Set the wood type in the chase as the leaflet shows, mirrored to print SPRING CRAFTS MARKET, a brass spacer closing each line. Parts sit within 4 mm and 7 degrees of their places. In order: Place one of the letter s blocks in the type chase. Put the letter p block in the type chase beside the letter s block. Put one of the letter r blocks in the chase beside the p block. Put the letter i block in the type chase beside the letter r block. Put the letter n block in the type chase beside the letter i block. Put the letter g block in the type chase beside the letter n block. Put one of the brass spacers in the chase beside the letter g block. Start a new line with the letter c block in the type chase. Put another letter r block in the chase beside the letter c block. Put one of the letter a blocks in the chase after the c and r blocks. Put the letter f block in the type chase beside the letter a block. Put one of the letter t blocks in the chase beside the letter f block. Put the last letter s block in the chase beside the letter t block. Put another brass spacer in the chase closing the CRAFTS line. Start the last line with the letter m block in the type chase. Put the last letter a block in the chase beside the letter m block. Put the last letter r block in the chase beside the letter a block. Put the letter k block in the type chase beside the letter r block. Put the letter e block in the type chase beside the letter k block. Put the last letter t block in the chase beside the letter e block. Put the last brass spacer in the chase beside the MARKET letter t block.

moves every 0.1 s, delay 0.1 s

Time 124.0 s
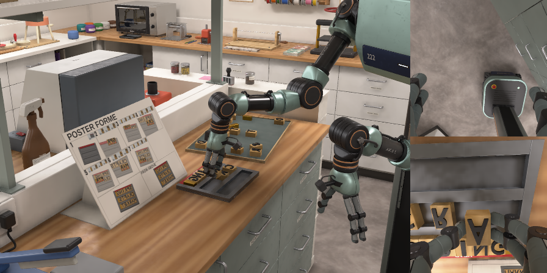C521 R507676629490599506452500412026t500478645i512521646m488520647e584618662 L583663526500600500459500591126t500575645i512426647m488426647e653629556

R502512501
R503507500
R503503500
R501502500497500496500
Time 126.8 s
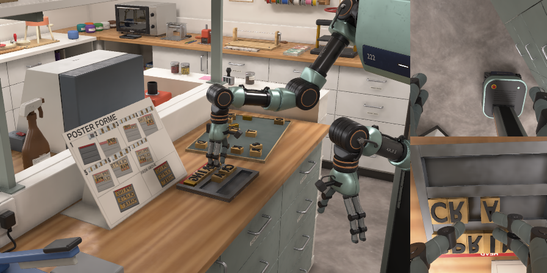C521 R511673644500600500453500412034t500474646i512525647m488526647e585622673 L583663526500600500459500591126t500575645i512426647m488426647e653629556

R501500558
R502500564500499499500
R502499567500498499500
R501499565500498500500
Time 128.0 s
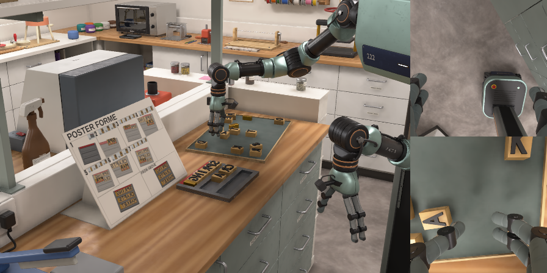C521 R513673724500600499458500409034t500474646i512525647m488526647e591608736 L583663526500600500459500591126t500575645i512426647m488426647e652629556

R502499559501499500500
R502499551501499500500
R502499541
R502498529
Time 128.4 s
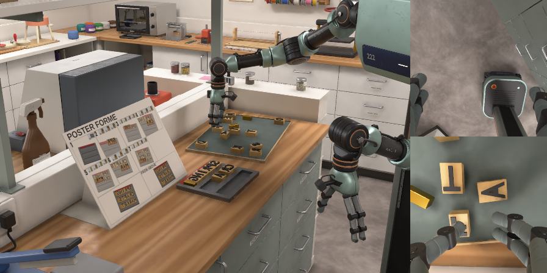C521 R513674748500600500460500408034t500474646i512525647m488526647e591598745 L583663526500600500459500591126t500575645i512426647m488426647e652629556

R502498518
R502498509
R501499502500499500500
hold
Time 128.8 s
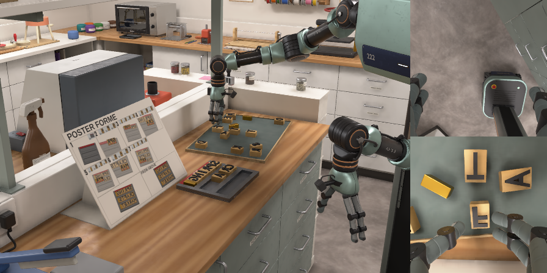C521 R513673755500600500460500408034t500474646i512525647m488526647e591596747 L583663526500600500459500591126t500575645i512426647m488426647e652629556

hold
R502498499
hold
R502501499t500499500i500502500m500501500
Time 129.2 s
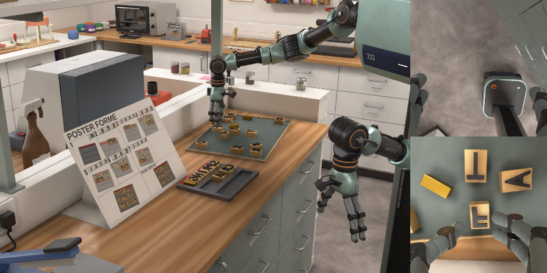C521 R513674755500600500461500408034t500474646i512525647m488526647e590596746 L583663526500600500459500591126t500575645i512426647m488426647e652629556

R502507497500501500500
R502512497
R502515498501501501500t500499500
R502514499
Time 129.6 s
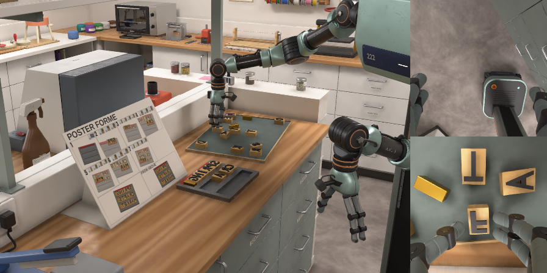C521 R513677754500600500460500408036t500473646i512526647m488526647e590598745 L583663526500600500459500591126t500575645i512426647m488426647e652629556

R502512500
R501507499
hold
hold
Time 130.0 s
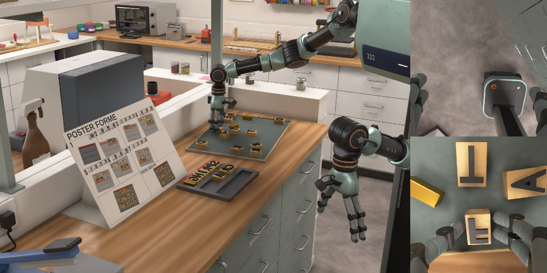C521 R513682754500600500460500409037t500472646i512527647m488526647e590601742 L583663526500600500459500591126t500575645i512426647m488426647e652629556

R502498500
hold
R502499500t500505500i500495500m500494500
hold
R501500499t500505500i500495500m500494500
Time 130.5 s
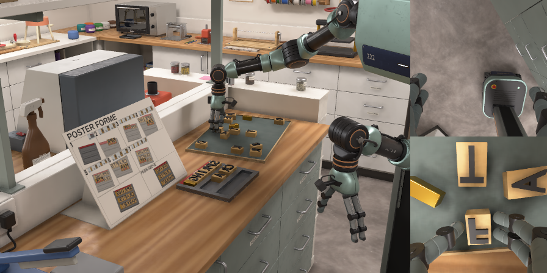C521 R514682754500600501460500409036t500473646i512526647m488526647e590601742 L583663526500600500459500591126t500575645i512426647m488426647e652629556

Rt500505500i500495500m500494500
Rt500501500i500495500m500499500
Ri500499500m500498499
R501498500t500505498i500498499m500496498
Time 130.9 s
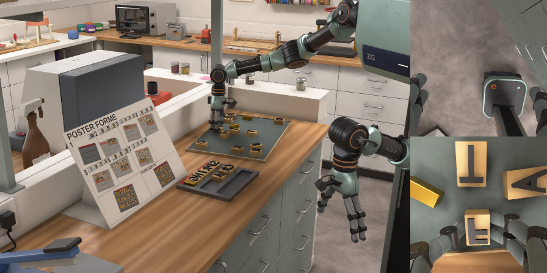C521 R514683754500600501460500409028t500476646i512521647m488521647e589601742 L583663526500600500459500591126t500575645i512426647m488426647e652629556

R501496500t500510497i500495498m500493498
R502491500t500512496i500493497m500491497
R502486500
R502482500i500493498
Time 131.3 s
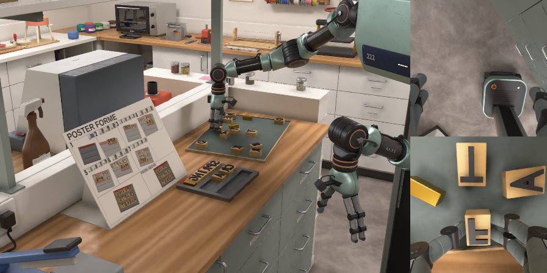C521 R513681754500600500460500409026t500478645i512521646m488520647e590601743 L583663526500600500459500591126t500575645i512426647m488426647e652629556

R502481499
R501483496
R501486490
R500490481500499500500
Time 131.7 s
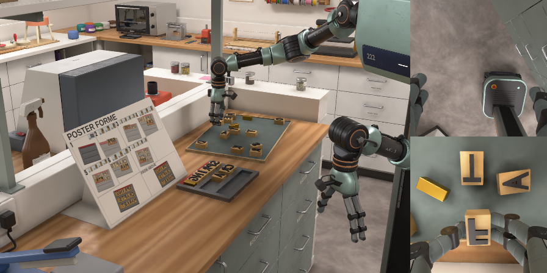C521 R514674753500600501460500409026t500478645i512521646m488520647e591597747 L583663526500600500459500591126t500575645i512426647m488426647e652629556

R500494470500498501500
R499498458
R499499448500498501500
R497499439500498502500
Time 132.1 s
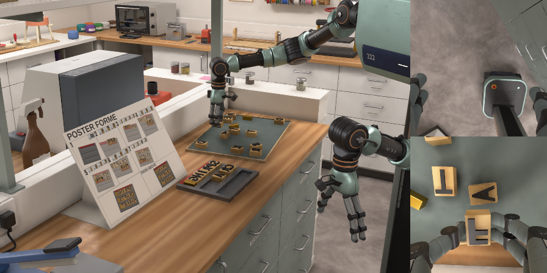C521 R513672739499600501461500408026t500478645i512521646m488520647e592599746 L583663526500600500459500591126t500575645i512426647m488426647e652629556

R497498434501497502500
R498498435501497502500
R498499434500498502500
R498499433500498502500
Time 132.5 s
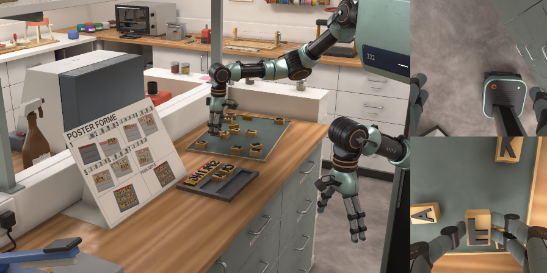C521 R511672712496600502465500406026t500478645i512521646m488520647e591610734 L583663526500600500459500591126t500575645i512426647m488426647e652629556

R497499434501497502500
R497499435501497502500
R498499434500498502500
R498499435500498502500
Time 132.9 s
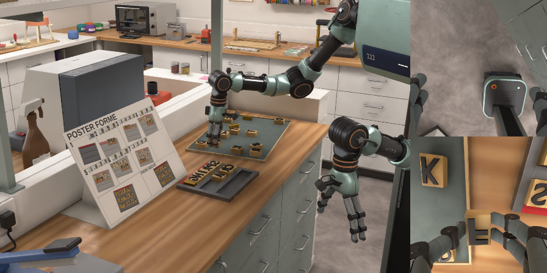C521 R509672684493600502468500405026t500478645i512521646m488520647e588622711 L583663526500600500459500591126t500575645i512426647m488426647e652629556

R498499434501497502500
R497499435501497502500
R497499437500497502500
R498499444500498502500
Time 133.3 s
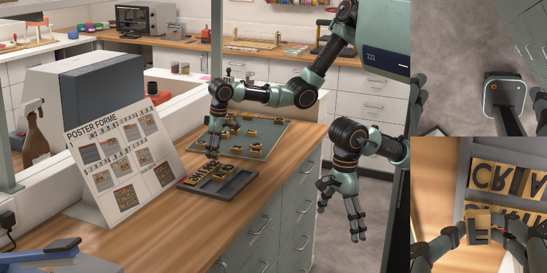C521 R507672656490599503472500404026t500478645i512521646m488520647e587625686 L583663526500600500459500591126t500575645i512426647m488426647e652629556

R499499455500498502500
R499499466
R500499477500499501500
R500499488
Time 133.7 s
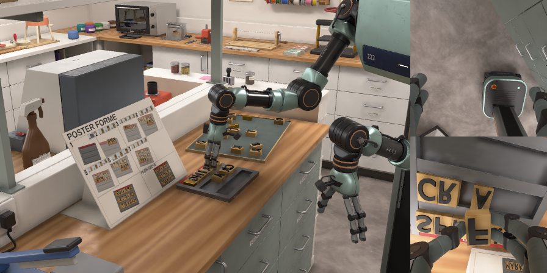C521 R506672638488599503474500403026t500478645i512521646m488520647e585622670 L583663526500600500459500591126t500575645i512426647m488426647e653629556

hold
R501499500
hold
hold
B501503498
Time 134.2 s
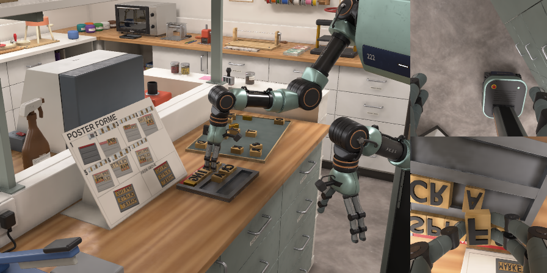C521 R506672636488599503475500403026t500478645i512521646m488520647e585621667 L583663526500600500459500591126t500575645i512426647m488426647e653629556

B505512491
B511525481
B517538471
B521548464
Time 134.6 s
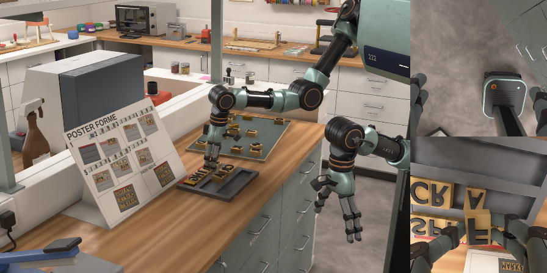C521 R506672636488599503471499404026t500478645i512521646m488520647e586620664 L579662523500600499463501593126t500575645i512426647m488426647e650629552

B524554460
B526556458
B525555457
B523551460
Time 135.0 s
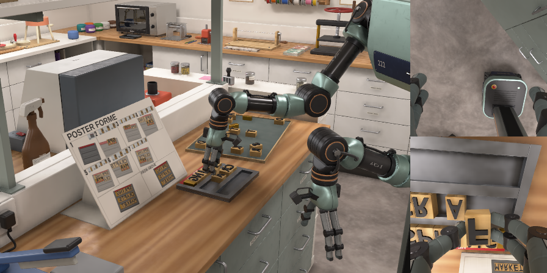C521 R505672628489599505460500408026t500478645i512521646m488520647e588620649 L565663507500600500474500597126t500575645i512426647m488426647e639629530

B520544466
B516536472
B511524481
B505511491
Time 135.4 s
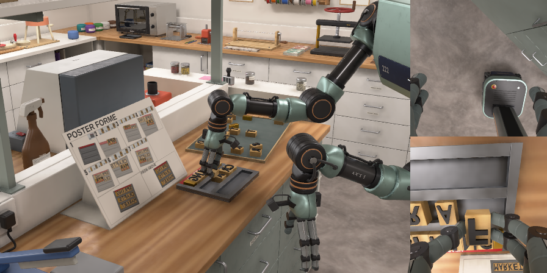C521 R504672625489599506452500412026t500478645i512521646m488520647e589621636 L553663499500600500483500598126t500575645i512426647m488426647e628629513

hold
hold
hold
hold
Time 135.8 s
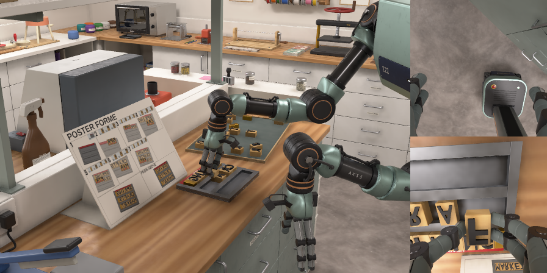C521 R505672626489599506450500413026t500478645i512521646m488520647e590621635 L551663499500600500484500599126t500575645i512426647m488426647e626629510

hold
hold
hold
hold
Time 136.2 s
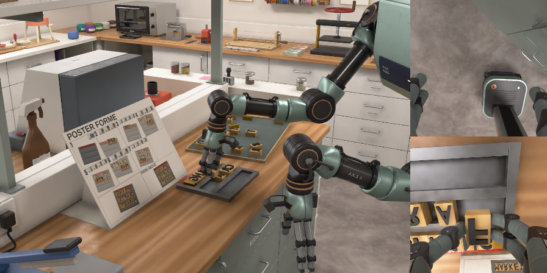C521 R504672624489599506451500413026t500478645i512521646m488520647e589621634 L551663498500600500484500599126t500575645i512426647m488426647e626629510

hold
hold
R500503499500499499500
R500508498501498498500
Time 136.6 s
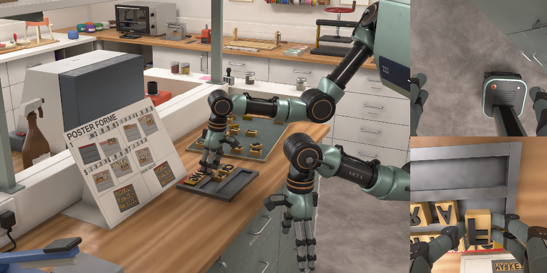C521 R505672625489599506451500413026t500478645i512521646m488520647e589621634 L551663499500600500484500599126t500575645i512426647m488426647e626629510

R500512499
R500514500
R501513501
R502511501
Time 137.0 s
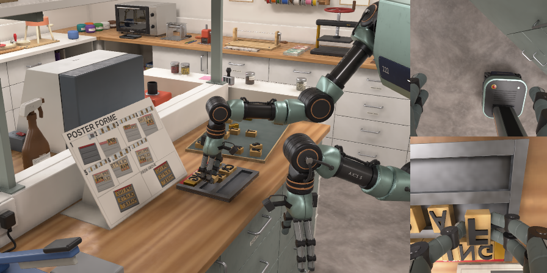C521 R504678624491599507452502412026t500478645i512521646m488520647e588620634 L551663498500600500484500599126t500575645i512426647m488426647e626629510

R503507500
R503504499500500499500
R501503499497500495500
R499503501495500492500
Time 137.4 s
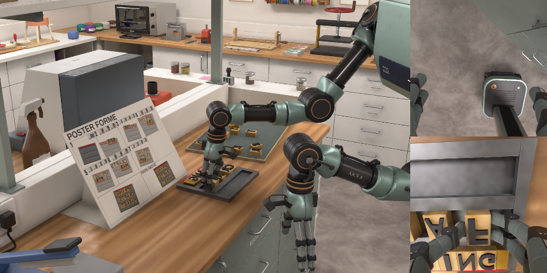C521 R505682624492599507452502412026t500478645i512521646m488520647e588620634 L551663498500600500484500599126t500575645i512426647m488426647e626629510

R501504505495500493500
R503503508497500495500
R506501510
R507499511
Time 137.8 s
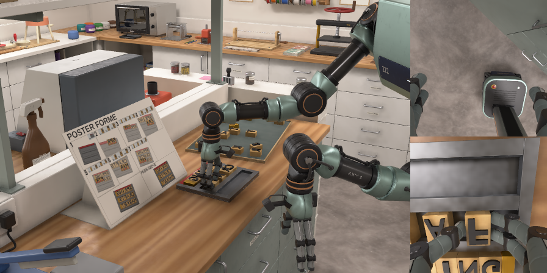C521 R505684626502600501452501412026t500478645i512521646m488520647e583616636 L551663498500600500484500599126t500575645i512426647m488426647e626629510

R507499510
R505498508
R503499504
hold
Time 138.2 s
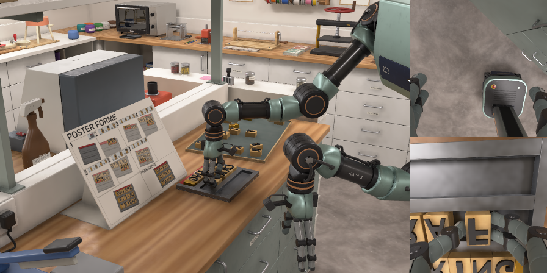C521 R507683630502600501452501412026t500478645i512521646m488520647e585618639 L551663498500600500484500599126t500575645i512426647m488426647e626629510

hold
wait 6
R501498500t500505499i500496499m500496499
Rt500499500i500499500m500499500
R501497500t500498500i500502500m500502500
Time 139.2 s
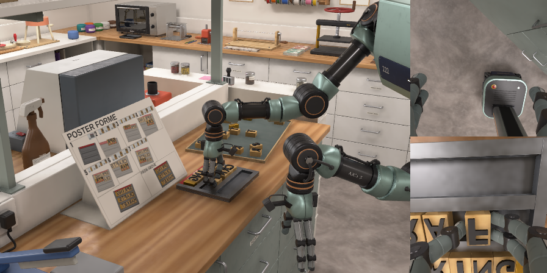C521 R507683630502600501452502412026t500478645i512521646m488520647e585618639 L551663498500600500484500599126t500575645i512426647m488426647e626629510

Rt500498500i500503500m500503500
R501496500t500498500i500504500m500503500
R502493500
R502485500i500501500m500502500
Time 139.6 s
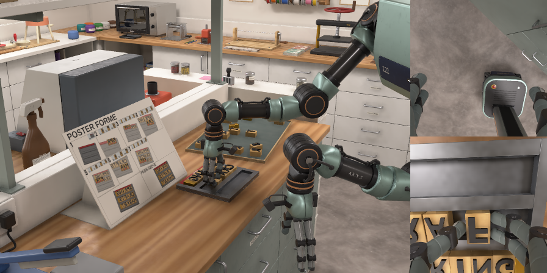C521 R507683630502600501452502412031t500475646i512523647m488523647e585618639 L551663498500600500484500599126t500575645i512426647m488426647e626629510

R502479502
R503478507500502500500
R505483513500505500500
R509489523500508500500
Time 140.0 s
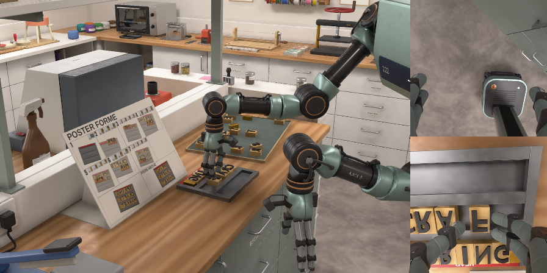C521 R508675631502600501451501413034t500474646i512525647m488525647e586619640 L551663498500600500484500599126t500575645i512426647m488426647e626629510

R513495533500512500500
R517498546500516500500
R520500555500520500500
R522500559500521500500
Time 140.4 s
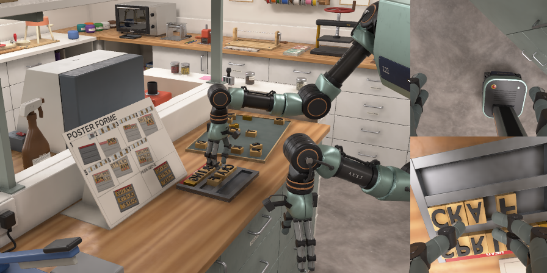C521 R511673641502600501440501420034t500474646i512525647m488525647e591622651 L551663498500600500484500599126t500575645i512426647m488426647e626629510

R523499562500522500500
R523499561500522501500
R523499562500523500500
R523499562500523500500
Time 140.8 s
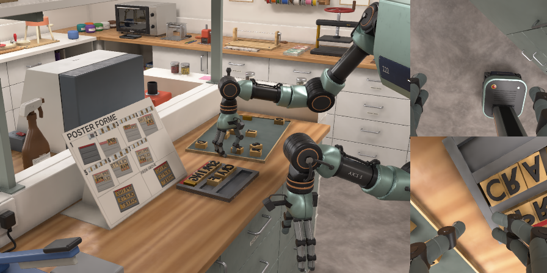C521 R522673669501600500416501446034t500474646i512525647m488525647e601622673 L551663499500600500484500599126t500575645i512426647m488426647e626629510

R522499561500522500500
R523499561500522501500
R524499562500523501500
R523499560500523500500
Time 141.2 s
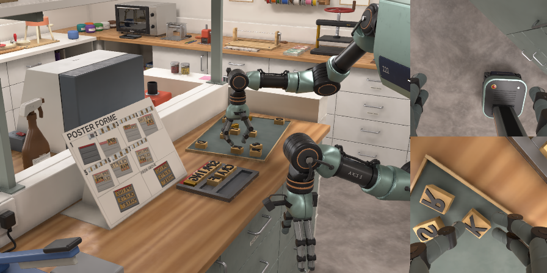C521 R531673696501600500403500477034t500474646i512525647m488525647e611612695 L551663499500600500484500599126t500575645i512426647m488426647e626629510

R523499562500523500500
R522499560500522500500
R522498557501521500500
R519498547501518500500
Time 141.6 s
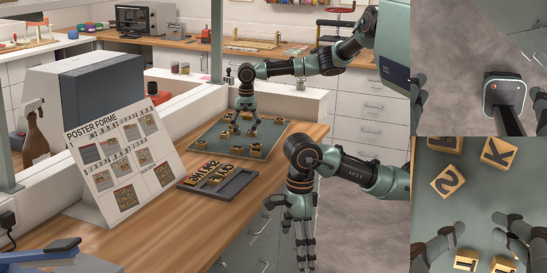C521 R541673722500600499400500510034t500474646i512525647m488525647e618599709 L551663499500600500484500599126t500575645i512426647m488426647e626629510

R515498537501514501500
R511499526500510500500
R508499517500506500500
R504499507
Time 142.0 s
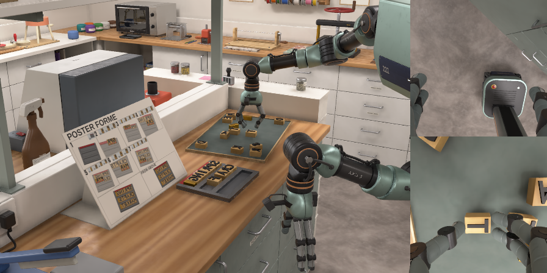C521 R547673739500600500405500531034t500474646i512525647m488525647e619592713 L551663499500600500484500599126t500575645i512426647m488426647e626629510

R502498502501501500500
hold
hold
hold
